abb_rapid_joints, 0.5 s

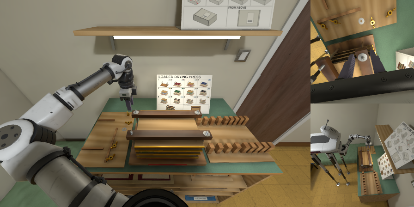R joints -68 103 75 101 -106 -102 56, 703 133 238, 0 0 -100, 100 -3 0, 38. Torso joints 670. Base. Head 0 39. Camera 256 0 613, 78 0 -63, 0 -100 0
MoveAbsJ [-68.5,102.8,75.1,101.2,-105.8,-101.7,55.7], vmax, fine, tool0;
g_MoveTo 38.0;
Set_torso [670.0];
Set_base [0.0,0.0,0.0];
Set_head [0.0,39.0];

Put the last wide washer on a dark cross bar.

MoveAbsJ [-72.8,95.5,82.6,96.2,-96.6,-96.8,68.0], vmax, fine, tool0;
Set_base [0.1,0.0,0.0];
